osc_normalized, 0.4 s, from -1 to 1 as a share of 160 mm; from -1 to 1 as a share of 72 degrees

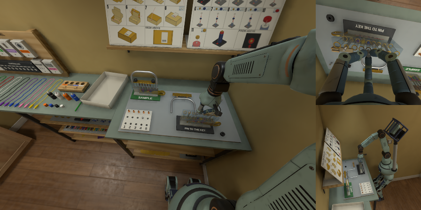R 392 5 184, 1 -1 -100, 37 93 0, 7, tips 0 -11 146, 10 6 146, -10 6 146. Base. Camera 47 217 665, 60 6 -80, 10 -100 0

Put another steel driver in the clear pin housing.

[0.001, -0.006, -0.010, 0.000, 0.000, 0.000, 1.00, 0.000, 0.000, 0.000, 0.000, 0.000, 0.000, 0.000, 0.000, 0.000, 0.000, 0.000, 0.000]
